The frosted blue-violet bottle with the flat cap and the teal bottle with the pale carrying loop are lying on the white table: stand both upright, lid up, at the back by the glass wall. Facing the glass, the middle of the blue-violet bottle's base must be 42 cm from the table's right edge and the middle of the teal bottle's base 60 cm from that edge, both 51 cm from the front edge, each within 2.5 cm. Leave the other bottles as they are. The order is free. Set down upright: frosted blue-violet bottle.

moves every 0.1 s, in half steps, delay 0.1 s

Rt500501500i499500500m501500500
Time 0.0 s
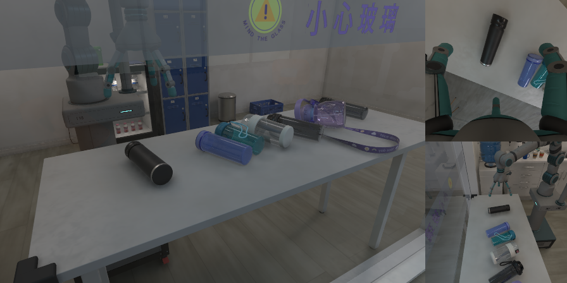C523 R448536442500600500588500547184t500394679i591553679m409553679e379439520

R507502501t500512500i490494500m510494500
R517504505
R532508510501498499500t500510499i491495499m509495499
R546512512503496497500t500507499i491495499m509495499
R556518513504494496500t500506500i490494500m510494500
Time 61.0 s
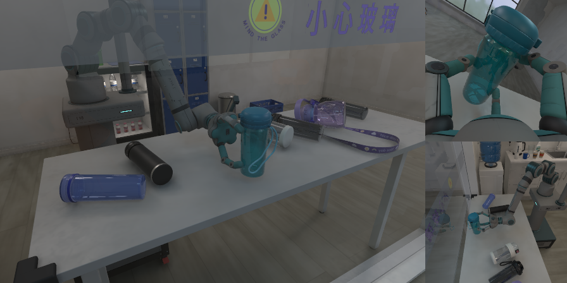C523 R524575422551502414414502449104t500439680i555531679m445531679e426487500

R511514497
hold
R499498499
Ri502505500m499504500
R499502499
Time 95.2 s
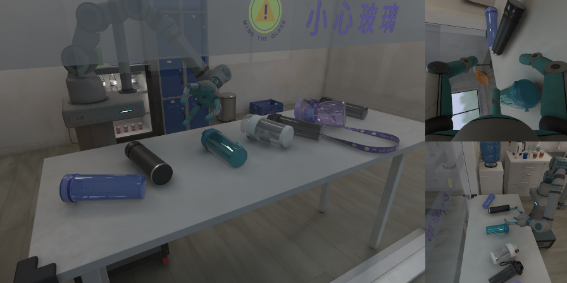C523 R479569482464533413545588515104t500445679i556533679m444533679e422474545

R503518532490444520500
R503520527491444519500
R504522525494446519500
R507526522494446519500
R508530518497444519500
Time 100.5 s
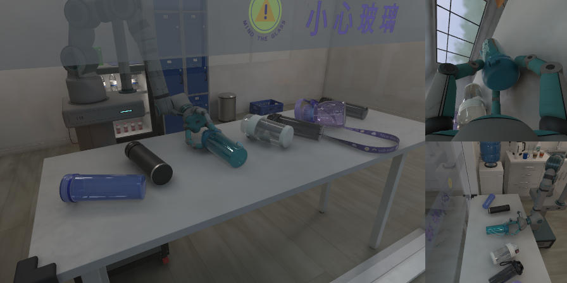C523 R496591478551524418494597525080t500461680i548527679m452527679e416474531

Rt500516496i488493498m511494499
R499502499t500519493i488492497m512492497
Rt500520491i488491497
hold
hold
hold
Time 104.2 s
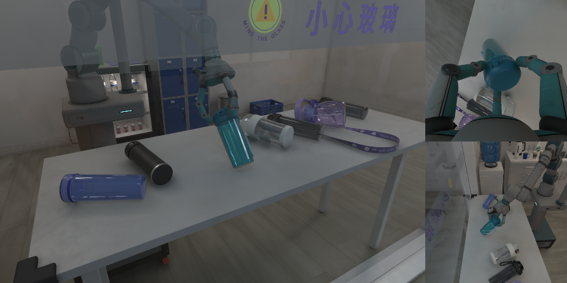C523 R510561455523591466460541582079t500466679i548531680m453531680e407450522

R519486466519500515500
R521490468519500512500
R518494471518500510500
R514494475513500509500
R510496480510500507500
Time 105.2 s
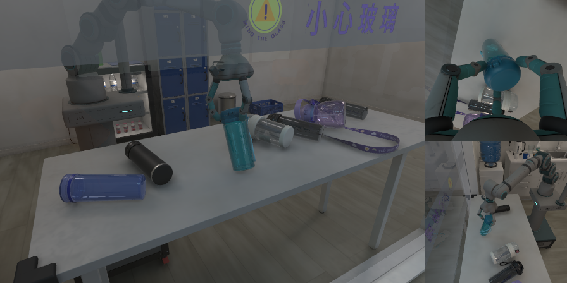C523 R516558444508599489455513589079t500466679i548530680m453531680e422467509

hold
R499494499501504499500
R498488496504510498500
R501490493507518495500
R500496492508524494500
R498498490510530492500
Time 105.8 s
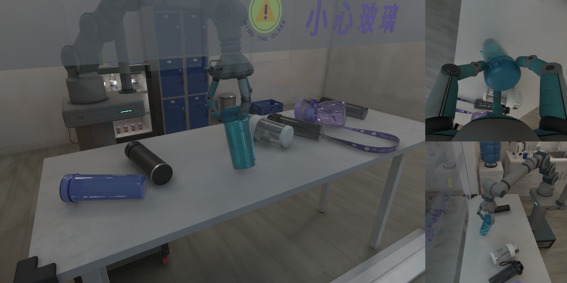C523 R516557443510599492465511593079t500466679i548530680m453531680e422467508

R500498492510534492500
R499498489510536492500
R499498489510536492500
R499498489510534492500
R501500490510534492500
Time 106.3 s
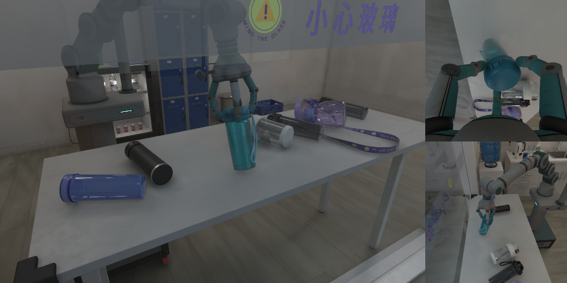C523 R516557441515599497498503600079t500466679i548530680m453531680e421468505

R499500489510536492500
R501500490510536492500
R501498490510534492500
R501500490510534495500
R501500490510536495500
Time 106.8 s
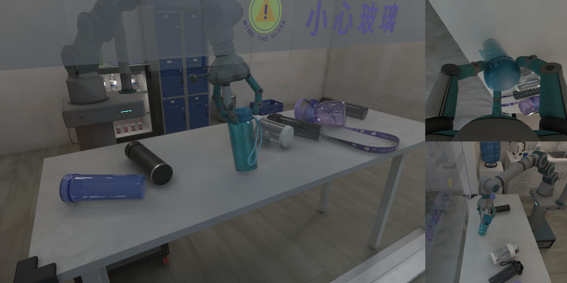C523 R517557438521598500532493594079t500466679i548530680m453531680e420467503

R502500491508536494500
R502498491508536494500
R501500493507536495500
R502500491507536495500
R504498493507534495500
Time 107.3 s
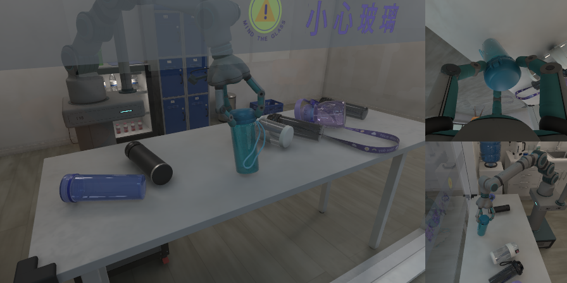C523 R518558436526597499562484576079t500466679i548530680m453531680e419467502

R504500493507534495500
R504500493507536495500
R504500493508536497500
R504498493507536495500
R504500493505536497500
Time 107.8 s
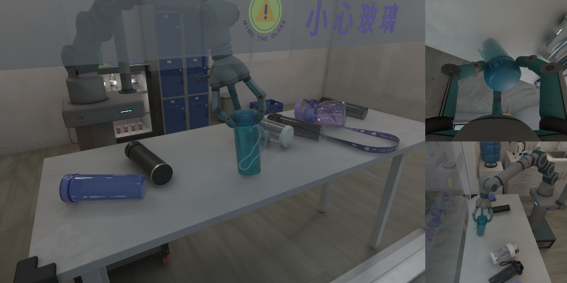C523 R519558433529596497584476549079t500466679i548530680m453531680e418467502

R505500494507536498500
R508500494507536498500
R508498494505536497500
R508500494505536497500
R507500493507538498500
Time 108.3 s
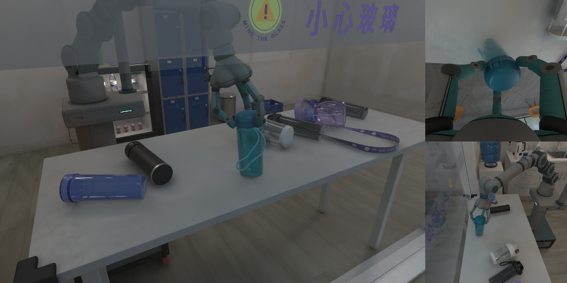C523 R521558431529595492595472515079t500466679i548530680m453531680e419468502

R508500494507538498500
R510498492504536498500
R511500491504536498500
R511498491506536500500
R511498491506536500500
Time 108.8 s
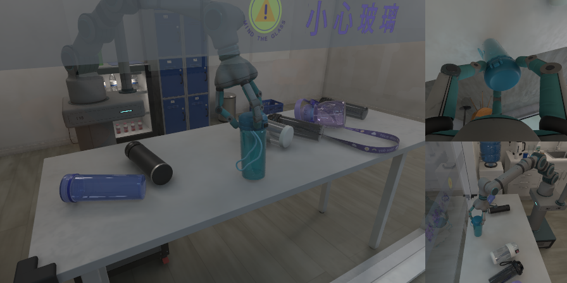C523 R523558429527596488593471479079t500466679i548530680m453531680e421470502

R512500489506536500500
R514500488504534501500
R514500488506530503500
R515498486506520503500
R513500485504512501500
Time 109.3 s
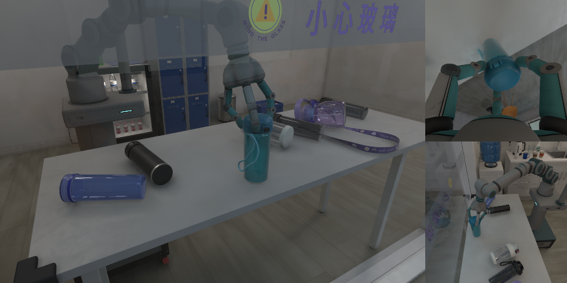C523 R527558425520597486582476448079t500466679i548530680m453531680e428481500

R507504490501506501500
R501506496
R500506500
R500504500
R500504500
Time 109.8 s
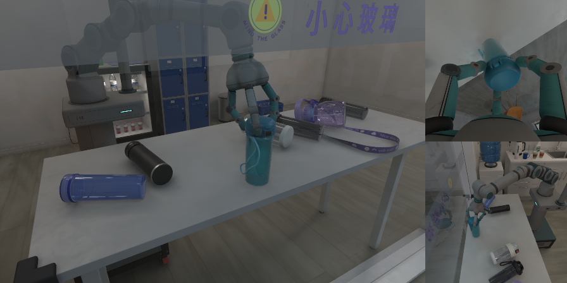C523 R528560424519597487581477445079t500466679i548530680m453531680e430485499

hold
hold
Rt500490500i513507501m487507501
Rt500492498
Rt500493497i513508500m487508500
R500500500t500488500i510505499m489505499
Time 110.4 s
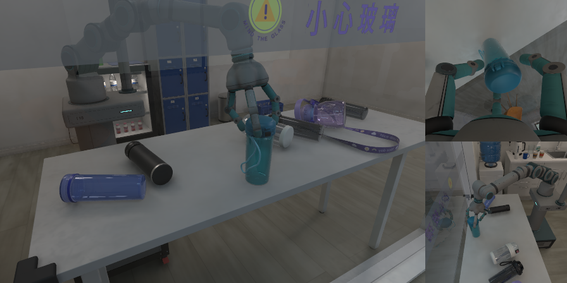C523 R528560424519597486581477446099t500459677i558536681m442537681e430485499

Rt500484502i505502499m493503498
Rt500486502i502500499m498499499
Ri500499499m502497499
Rm503496500
R500500500
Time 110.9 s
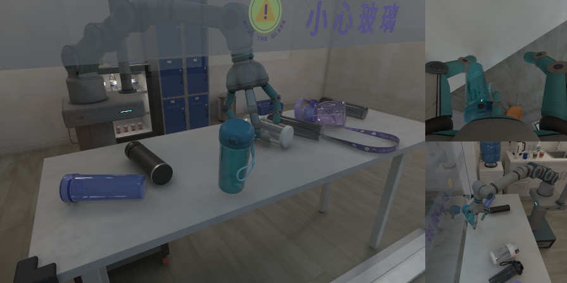C523 R528560424519597486581477446119t500442679i564538679m435539679e430485499

Rm500499500
Ri501499500
Ri499498500
hold
hold
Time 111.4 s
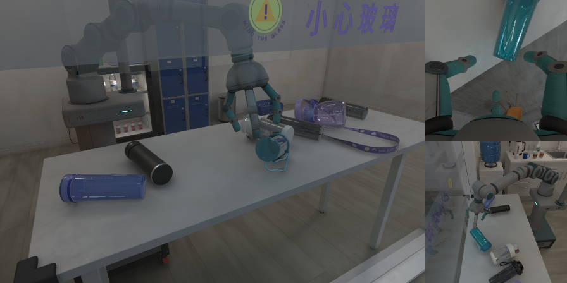C523 R528561424519597486581477446119t500442679i565537679m435537679e430485499

hold
hold
hold
hold
hold
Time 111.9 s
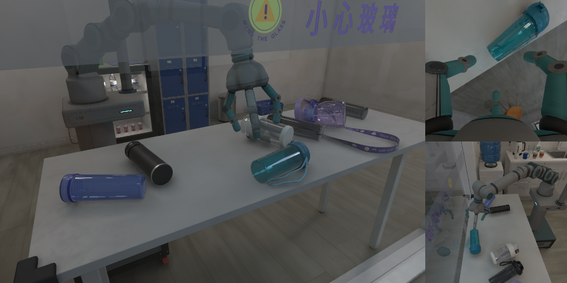C523 R528560424519597486581476446119t500442679i565537679m435537679e430485499

hold
hold
hold
hold
Rt500510502i487493500m492505500
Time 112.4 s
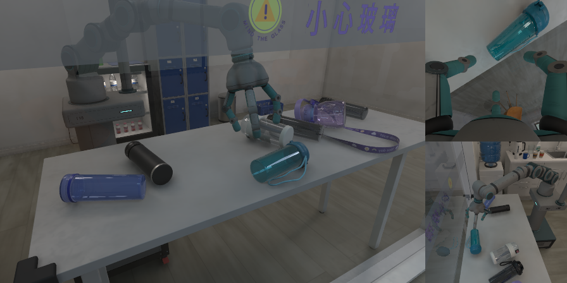C523 R528560424519597486581476446119t500442679i565537679m435537679e430485499

Rt500506504i494497503
Rt500506503i495497503m493504500
Rt500509501i495497502m494503500
Rt500512500i492495501m495503500
Rt500512500i491495501m495503500
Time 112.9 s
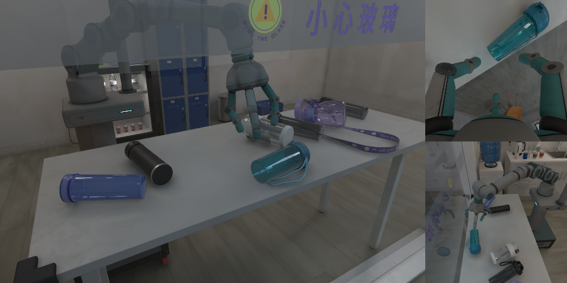C523 R528560424519597486581476446111t500454682i555532682m425543679e430485499

Rt500513499i491495501m496503500
Rt500514498i491495500m496502500
Rt500514497i491495500m496502500
Ri491495499m496502500
Rt500504499i491495499m496502500
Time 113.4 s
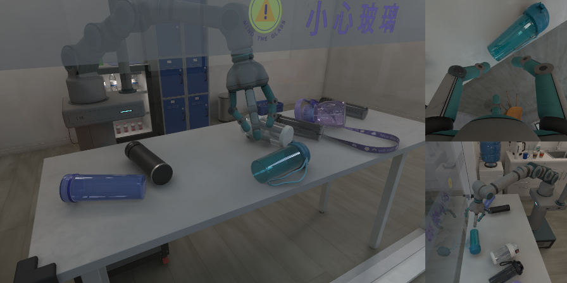C523 R528560424519597486581476446091t500476680i541524683m419547679e430485499

Ri491495499m497502500
R501500501i495497500
R503502505501498499500i495497500
R505506512501496499500i495497499
R507510517499492499500i495497499
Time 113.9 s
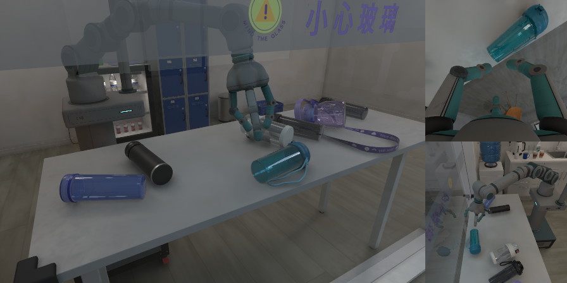C523 R529561425520597487581476446084t500478679i531518682m415549679e430485499

R510514522497488497500i495497499
R510514525494484495500i495497499
R510516525494480495500i495497499
R510518525495478493500i495497499
R508518524495476493500i495497499
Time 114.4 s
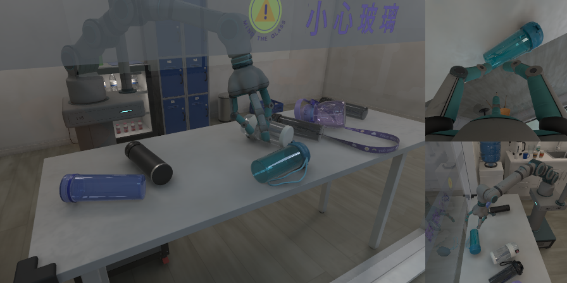C523 R532565431525596487587471460078t500478679i523513680m415549679e428480502

R507518522494476492500
R507518519494476492500i498499499
R507518519494476492500
R507520519494474495500
R507520517493474493500
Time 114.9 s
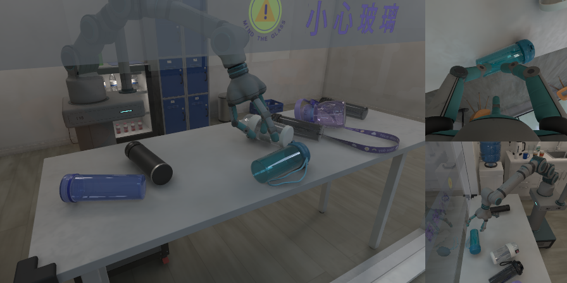C523 R534571437535593488592463483075t500478679i519511679m415549679e426475505

R505522515494476492500
R505522515495476493500
R508522512495476493500
R509526511495478493500
R509524508497484495500
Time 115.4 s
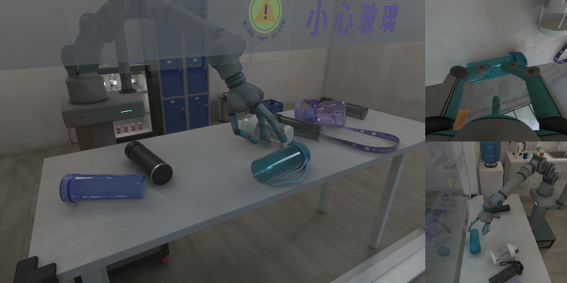C523 R536577441543590492590457507075t500478679i519511679m415549679e425474505

R507520504497490497500
R507514501
hold
hold
hold
R500500500
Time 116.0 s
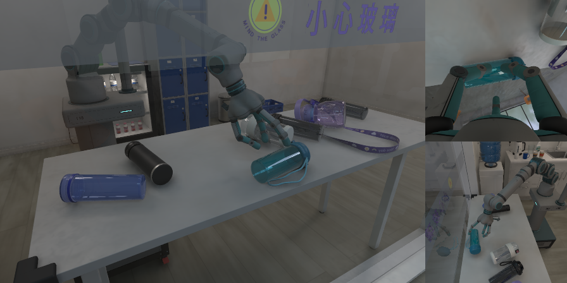C523 R538581442545589493589456514075t500478679i519511679m415549679e426477504

R503504500
R513518498
R522534496
R522542496
R520540496
R517532496
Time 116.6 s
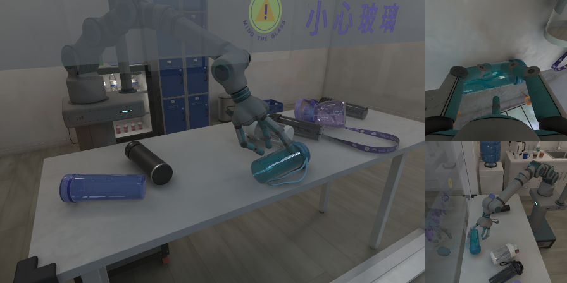C523 R542587442545589494589456514075t500478679i519511679m415549679e430483503

R515526498
R514520496
R510516495
R508508494
R505502494
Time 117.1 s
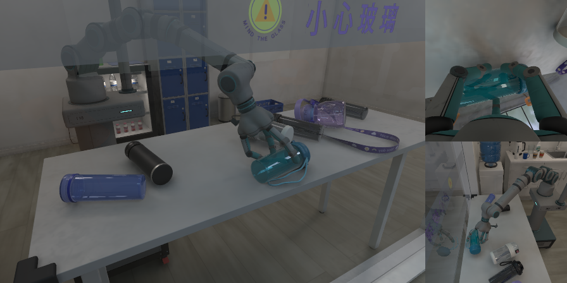C523 R546595441545589494589456514075t500478679i519511679m415549679e433491502

hold
hold
hold
hold
Rm506497502
hold
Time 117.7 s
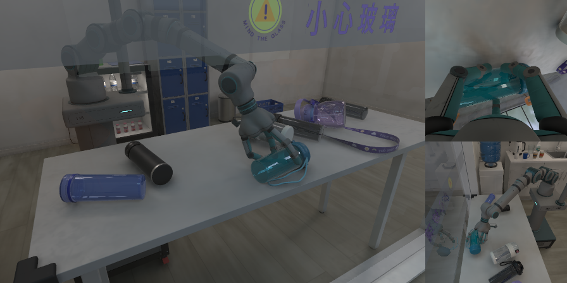C523 R547595440545589493589456514075t500478679i519511679m415549679e434493501

Rm505497501
hold
Rm502498500
Rm502498500
Rm502498500
Rm503499500
Rm503499500
Rm503499500
Rm502498500
Rm502498500
Rm502499500
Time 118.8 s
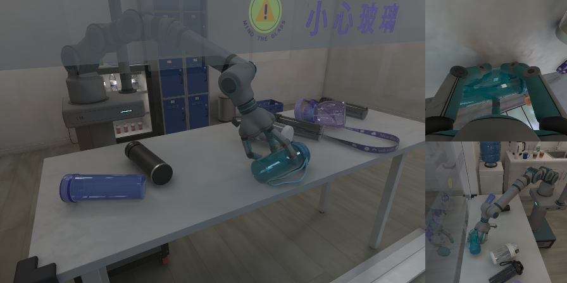C523 R547595440545589493589456514066t500478679i519511679m427542681e434493501

Rm502499500
Rm503499500
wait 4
Rt500500499
hold
hold
Rt500501500
Rt500501501
Rt500502501
Rt500501501m505497500
Rm506496501
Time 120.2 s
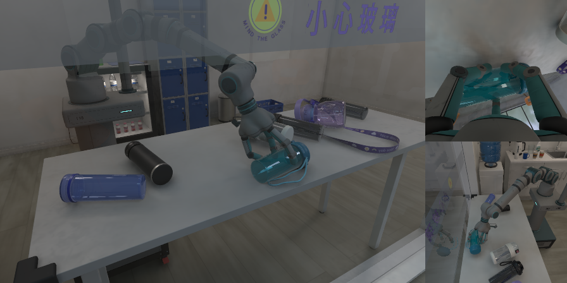C523 R547595440545589493589456514065t500479679i519511679m428542680e434493501

Rt500499500
Rt500499499
Rt500498499
Rt500498499i499501500
Rt500499498
hold
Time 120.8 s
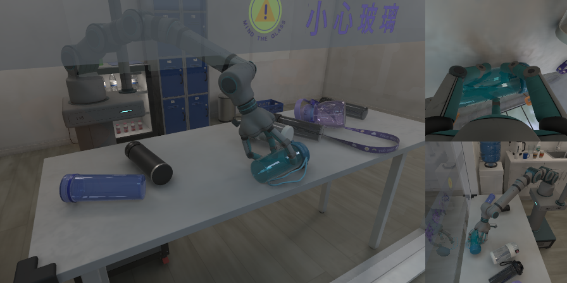C523 R547595440546589493589456514065t500476679i519510679m429541681e434492501

hold
hold
R491500498
R480498495
R467498495
R457498494500496500500
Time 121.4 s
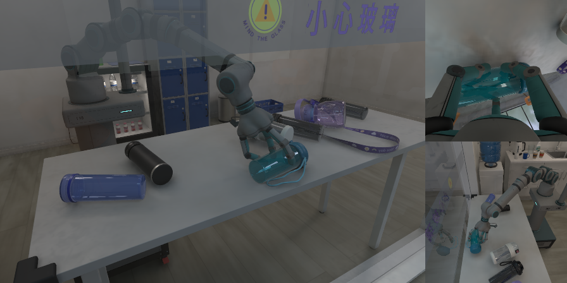C523 R545595439546589493588456514065t500476677i520511679m430540681e433491501

R454498494500486500500
R456498495500478500500
R456500495501474501500
R460498496501472501500
R462498498501472501500
